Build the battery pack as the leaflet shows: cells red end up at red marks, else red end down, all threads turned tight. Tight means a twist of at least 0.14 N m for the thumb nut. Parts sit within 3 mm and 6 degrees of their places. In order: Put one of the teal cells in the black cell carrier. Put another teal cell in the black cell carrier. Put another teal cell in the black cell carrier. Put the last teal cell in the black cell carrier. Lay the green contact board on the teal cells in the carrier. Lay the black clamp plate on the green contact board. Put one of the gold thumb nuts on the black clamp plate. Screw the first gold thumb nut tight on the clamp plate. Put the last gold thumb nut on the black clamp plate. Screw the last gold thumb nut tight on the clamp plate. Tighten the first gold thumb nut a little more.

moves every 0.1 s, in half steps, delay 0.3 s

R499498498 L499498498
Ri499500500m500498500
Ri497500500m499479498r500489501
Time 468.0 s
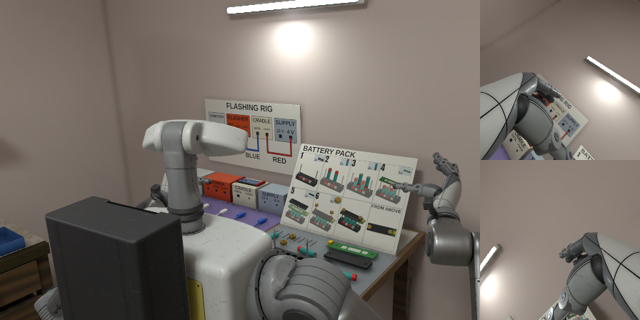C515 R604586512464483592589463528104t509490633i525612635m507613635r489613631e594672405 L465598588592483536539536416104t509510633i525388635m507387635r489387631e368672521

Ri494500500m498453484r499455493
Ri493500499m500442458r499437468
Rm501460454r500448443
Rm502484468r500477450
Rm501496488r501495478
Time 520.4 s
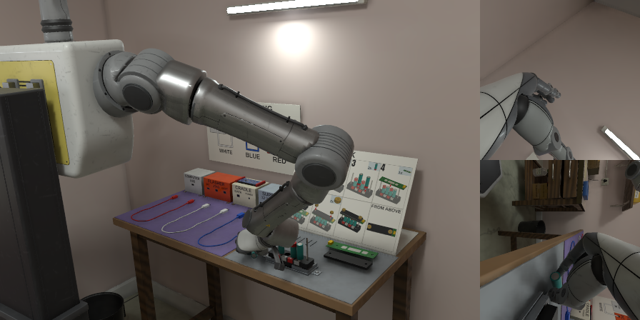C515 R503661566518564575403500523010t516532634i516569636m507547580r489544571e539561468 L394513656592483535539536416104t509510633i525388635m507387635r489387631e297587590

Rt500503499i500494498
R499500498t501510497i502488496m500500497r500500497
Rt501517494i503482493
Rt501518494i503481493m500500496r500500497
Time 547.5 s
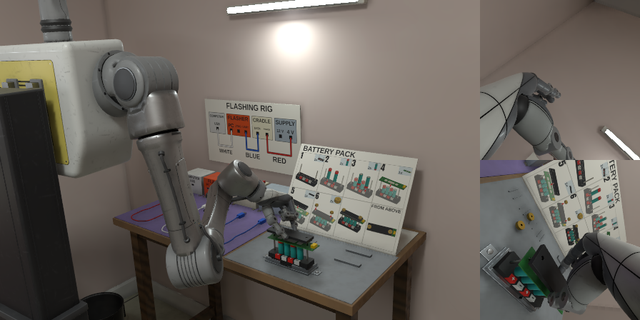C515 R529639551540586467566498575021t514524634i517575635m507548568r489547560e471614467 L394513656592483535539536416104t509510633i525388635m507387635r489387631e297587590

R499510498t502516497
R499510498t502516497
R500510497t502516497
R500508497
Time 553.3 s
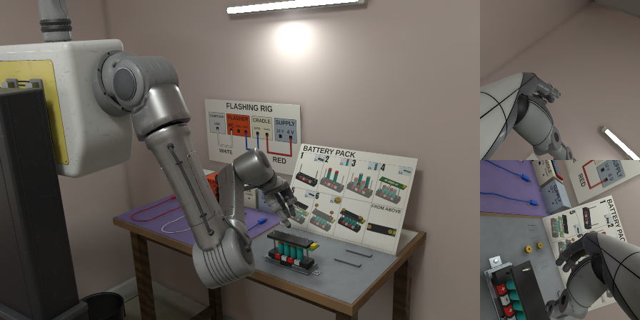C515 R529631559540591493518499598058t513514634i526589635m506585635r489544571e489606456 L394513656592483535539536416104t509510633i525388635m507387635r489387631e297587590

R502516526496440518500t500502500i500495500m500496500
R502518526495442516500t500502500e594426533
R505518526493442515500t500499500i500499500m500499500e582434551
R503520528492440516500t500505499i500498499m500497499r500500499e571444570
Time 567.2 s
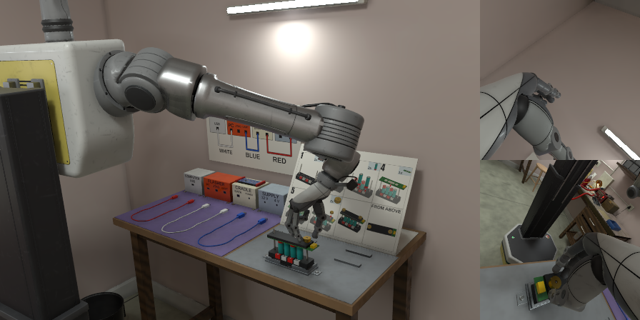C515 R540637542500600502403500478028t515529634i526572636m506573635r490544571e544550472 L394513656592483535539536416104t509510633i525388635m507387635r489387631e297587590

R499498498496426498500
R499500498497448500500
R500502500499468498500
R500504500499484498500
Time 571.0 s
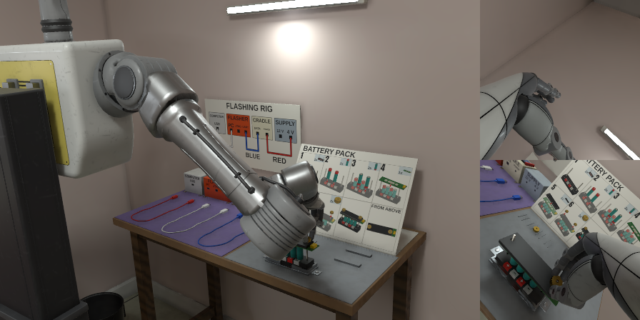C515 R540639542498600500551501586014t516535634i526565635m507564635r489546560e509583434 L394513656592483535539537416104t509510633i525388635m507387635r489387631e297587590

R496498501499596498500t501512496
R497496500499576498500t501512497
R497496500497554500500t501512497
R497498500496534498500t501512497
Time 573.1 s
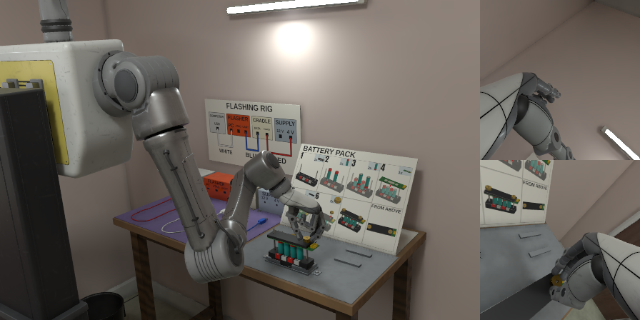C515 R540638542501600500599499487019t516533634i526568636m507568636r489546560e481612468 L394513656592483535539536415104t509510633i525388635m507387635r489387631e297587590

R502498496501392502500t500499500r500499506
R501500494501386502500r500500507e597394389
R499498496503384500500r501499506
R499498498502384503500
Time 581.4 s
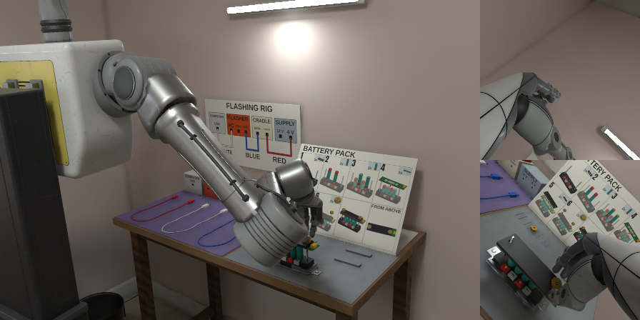C515 R540638543502600498535501593028t515529634i526572636m507572635r489543571e513579434 L394513656592483535539536416104t509510633i525388635m507387635r489387631e297587590

R506492495500410503500e551448569
R500492500500402503500
R496494501498392504500
R497494502498386504500
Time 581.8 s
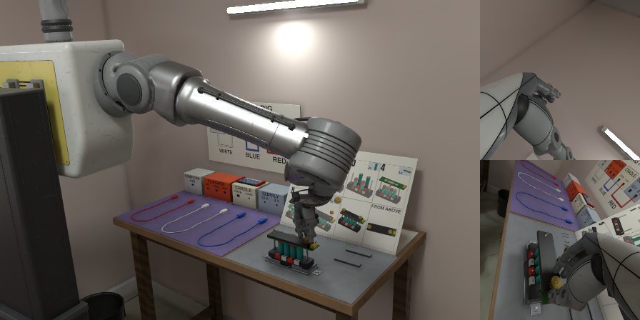C515 R540638542502600499465502593027t515529634i526572635m507572635r489544571e536549442 L394513656592483535539536416104t509510633i525388635m507387635r489387631e297587590

R500496503498384504500
R498496501497384502500
R496496501496384501500
R497496500494384499500
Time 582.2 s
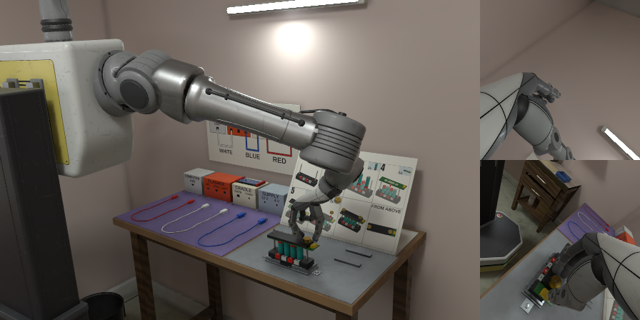C515 R540638542502600501410501544027t515529634i526572635m507572635r489544571e541551458 L394513656592483535539536416104t509510633i525388635m507387635r489387631e297587590

R498498501494386499500e504506586
R498498501496398498500
R498496501497412500500e506484555
R499498498497432500500e506478542
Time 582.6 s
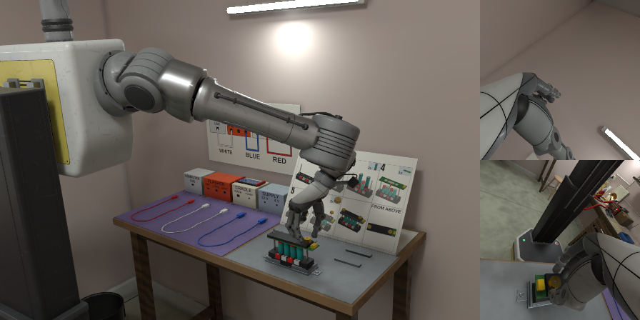C515 R540638542500600502408501462027t515529634i526572635m507572635r489544571e543556477 L394513656592483535539536416104t509510633i525388635m507387635r489387631e297587589

R499500498497454500500
R496504498499474498500
R499504498
R500504497
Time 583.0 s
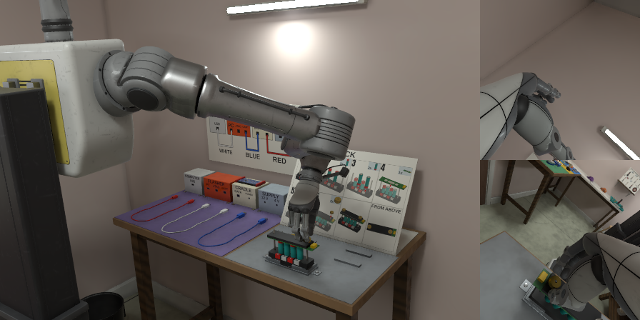C515 R540637543500600501449500414027t515529634i526572635m507572635r489544571e544553487 L394513656592483535539536416104t509510633i525388635m507387635r489387631e297587589

hold
hold
R499498498500498500500
hold
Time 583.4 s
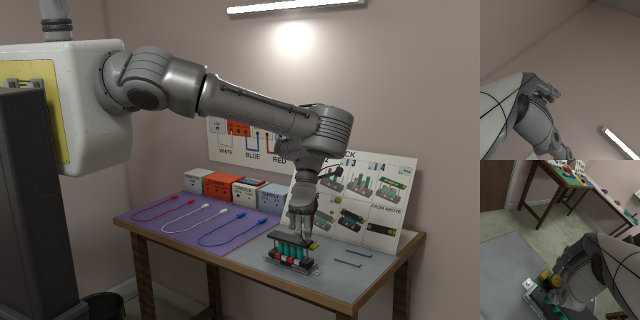C515 R540639543500600500459500409027t515529634i526572635m507572635r489544571e544553489 L394513656592483535539536416104t509510633i525388635m507387635r489387631e297587589

hold
R499498498500502500500t500501500m500499500
Rt501505500i500497500m500496500
R499498498500502500500i500496500m500495500
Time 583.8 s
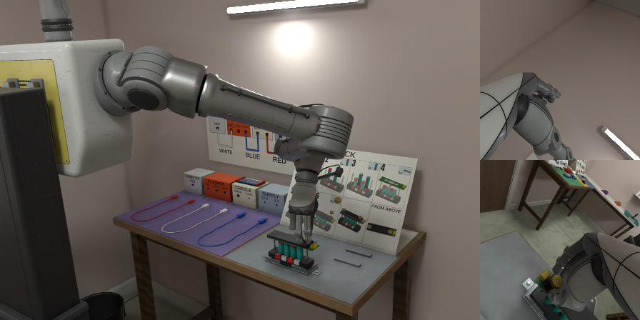C515 R540639543500600500460500408027t515529634i526572635m507572635r489544571e544553489 L394513656592483535539536416104t509510633i525388635m507387635r489387631e297587589

R499500498500502500500t501505500m500495500
R499500498500504500500t501504500i500496500m500495500
R499498498500508500500t501504500i500496500m500495500
R499498498500514500500t500499500i500498500m501500500
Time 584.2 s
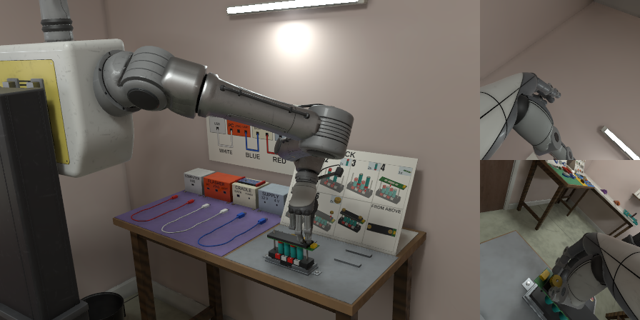C515 R540639543500600500459500409019t516533634i526569635m507568635r489544571e544553489 L394513656592483535539536416104t509510633i525388635m507387635r489387631e297587589

R499498498502522499500t500505498m500498498r500500499
R499500498502538499500t501511496i499497498m500495497r500500497
R499500498500558500500t501515495i499495498m499493497
R500498497500584500500t501513496r500500497
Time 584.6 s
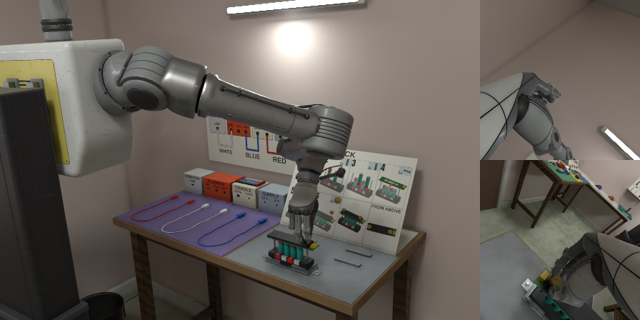C515 R540639543500600500452500412017t516534635i526566635m507566636r489544571e544554489 L394513656592483535539536416104t509510633i525388635m507387635r489387631e297587589

R500498497503604500500t501512496r500500497
R500498497503612500500t501512497r500500497e502488432
R498498497503614500500t501512497r500501497
R498498497503616500500t501512497r500501497
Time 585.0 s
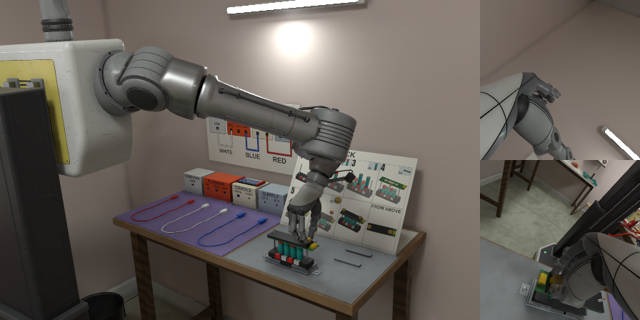C515 R540639543501600499416500446014t516537633i526567635m506566635r489544568e544554484 L394513656592483535539536415104t509510633i525388635m507387635r489387631e297587589

R499498498503614500500t501512496r500501497
R499498498504614499500t501513496r500501497e487470408
R499500498503612498500t501513496
R498500497503602498500t501513496r500501498
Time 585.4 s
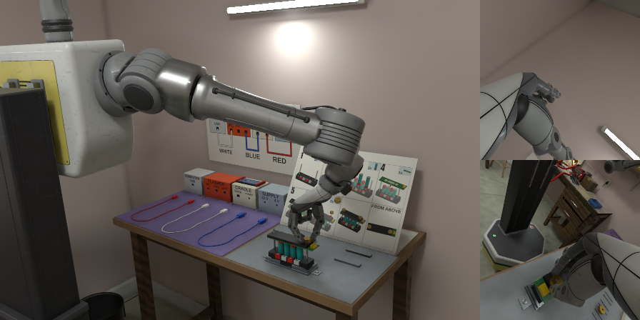C515 R540639542501600499404501526014t516536634i526566635m506565635r489545564e543551467 L394513656592483535539536416104t509510633i525388635m507387635r489387631e297587590

R498500497504590499500t501512496r500501499
R493500500504582499500t500512496i498494498r500501499e463530433
R490500503504580499500t500512496e424606420
R491500502505586496500t500513496e392652423
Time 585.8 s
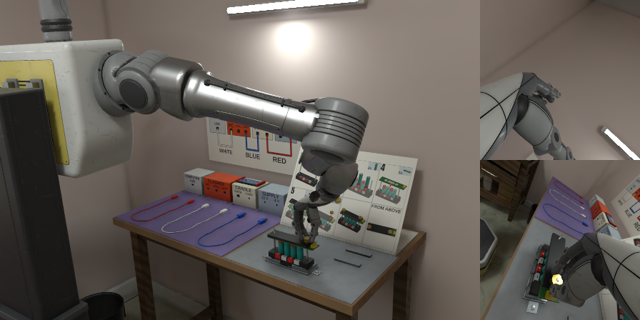C515 R541639542500600498450502586013t516537634i526566635m506565635r489546561e541544451 L394513656592483535539536416104t509510633i525388635m507387635r489387631e297587590

R496498498504596495500t501514496i500498500m500496499e372668448
R496498501502606496500t501514496
R497498502502614496500t501514496i500497499
R497498502501616494500t500514496i499496499m500495498
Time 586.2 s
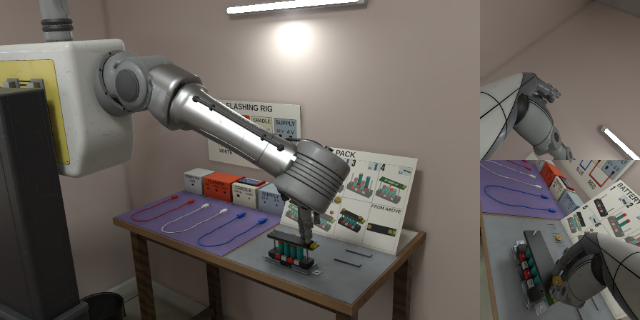C515 R540639542499600499509501600014t516535634i525565634m506564635r489547560e528560436 L394513656592483535539537416104t509510633i525388635m507387635r489387631e297587590

R497498502499616496500t500513496m500494497
R498498501499616496500t500513496i499495498
R497498500498608497500t500512496e421578625
R496498501498592497500t500512496
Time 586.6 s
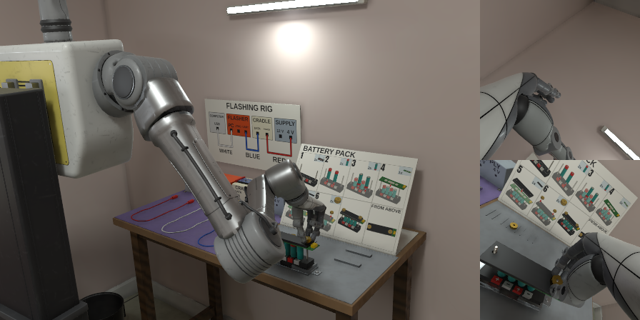C515 R540639542499600501578500562014t516536634i526566635m506565635r489547560e500593439 L394513656592483535539536416104t509510633i525388635m507387635r489387631e297587590

R496498501498570497500t500512496
R497498500497550500500t500512496
R497496500497530500500t500512496
Rt500512497
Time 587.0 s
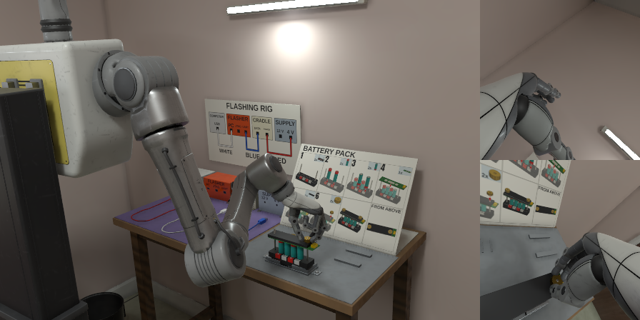C515 R540639542500600501600500494013t516536634i526566635m506565635r489547560e482610462 L394513657592483535539536415104t509510633i525388635m507387635r489387631e297587590

Rt500512497
R500498500t500512497
Rt500512497
Rt500506498i500498499m500497499
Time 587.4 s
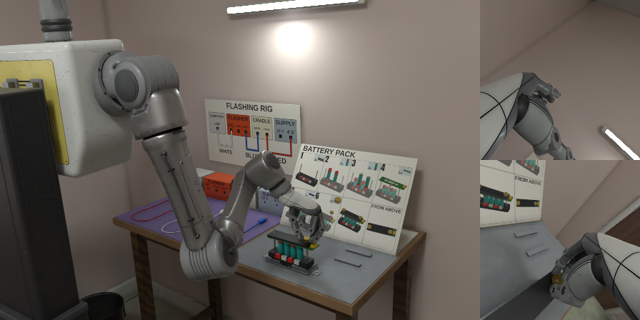C515 R540639542500600500597500476014t516536634i526566635m506565635r489547560e478613471 L394513656592483535539536416104t509510633i525388635m507387635r489387631e297587590

Rt500500499i500501500m500499500
R499498498500496500500t500499500m500501500
R500498497500494500500t500499500
R500496497500490500500t500499500i500501500m500501499
R499494498500482500500t500499500i500502500m500501500e515494477
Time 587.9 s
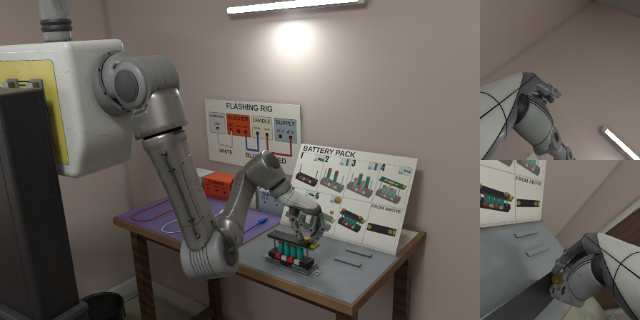C515 R540639542500600500597500476016t516535634i526568635m506566636r489547560e478613472 L394513656592483535539536416104t509510633i525388635m507387635r489387631e297587590

R499494498500466500500t499496500i500504500m500504500
R500494497500448500500i500502500m500504500
R502496496501426502500r500500501e544462408
R502498496501404502500t500498500r500498505
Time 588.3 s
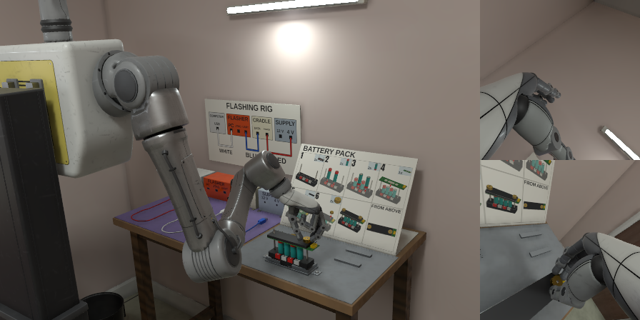C515 R540638543500600499599500488019t516534634i526569635m506569635r489547560e480612469 L394513656592483535539536415104t509510633i525388635m507387635r489387631e297587590

R501498494501390502500i500501500r500497507
R499498496501384502500r500497507e603390390
R500498497502384503500i500501501r500499506
R500498497502384503500
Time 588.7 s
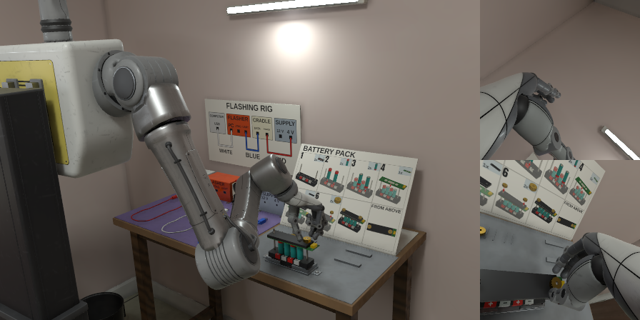C515 R540638543501600499590500545026t515530634i526571635m506572635r489545563e489605451 L394513656592483535539536416104t509510633i525388635m507387635r489387631e297587590

R499498498502388503500
R500496497502396503500
R505496496501402504500e612350552
R508494494501408504500
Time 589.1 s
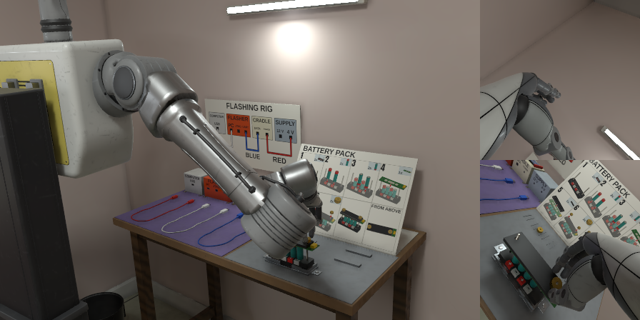C515 R540638543502600498526501597027t515529634i526572636m506572635r489543571e513579434 L394513656592483535539536416104t509510633i525388635m507387635r489387631e297587590

R505494496501410504500
R500492500500402503500
R497492502498390504500
R497494502498386504500
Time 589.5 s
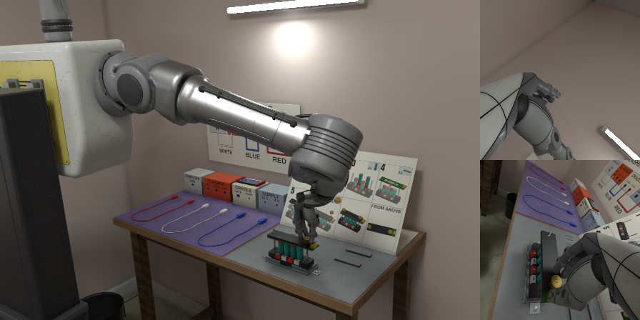C515 R540638542502600499457501591027t515529634i526572636m506572635r489543571e535550442 L394513656592483535539536416104t509510633i525388635m507387635r489387631e297587590

R497496502498384504500
R498496501497386502500
R498496501496384501500
R498496501497384500500
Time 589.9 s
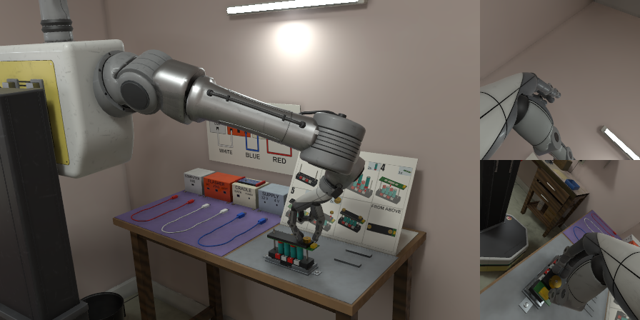C515 R540638542501600501406501534027t515529634i526572636m506572635r489543571e541552458 L394513656592483535539536416104t509510633i525388635m507387635r489387631e297587590

R498496501497386500500
R497496500496396498500
R496498501496412498500e508482561
R498500501496434498500
